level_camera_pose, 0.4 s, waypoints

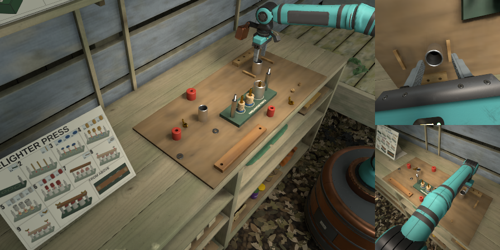R 362 841 1343, 0 100 -1, -65 -1 -76, 61. Camera 960, 0 70 71, 100 0 0
R590710586500600499435499424061

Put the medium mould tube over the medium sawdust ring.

R591712590500600500432500426061
